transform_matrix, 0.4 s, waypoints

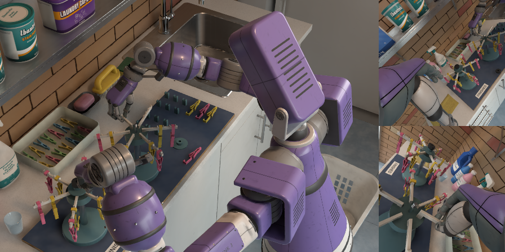R 591 -60 214, 4 -2 -100, 36 93 0, 1, tips 15 38 124, 23 54 125, 6 54 125, -11 43 56. L 329 399 449, 0 0 -100, -92 39 0, 90, tips 15 6 124, 23 -99 125, 6 -99 125, -10 -40 66. Base. Camera -263 1072 1477, 35 -65 -68, -88 -48 1
right matrix: -0.934 0.356 0.042 0.591 0.355 0.935 -0.021 -0.060 -0.047 -0.004 -0.999 0.214; gripper: 0.001; thumb: 0.015 0.038 0.124; index: 0.023 0.054 0.125; middle: 0.006 0.054 0.125; ring: -0.011 0.043 0.056
left matrix: -0.391 -0.921 0.000 0.329 -0.921 0.391 -0.001 0.399 0.001 -0.001 -1.000 0.449; gripper: 0.090; thumb: 0.015 0.006 0.124; index: 0.023 -0.099 0.125; middle: 0.006 -0.099 0.125; ring: -0.010 -0.040 0.066
base: 0.000 0.000 0.000

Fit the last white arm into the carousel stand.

right matrix: -0.937 0.348 0.025 0.591 0.349 0.935 0.056 -0.063 -0.004 0.061 -0.998 0.203; gripper: 0.000; thumb: 0.017 0.049 0.120; index: 0.022 0.047 0.123; middle: 0.005 0.049 0.123
left index: 0.024 -0.099 0.126; middle: 0.006 -0.100 0.126; ring: -0.010 -0.041 0.066
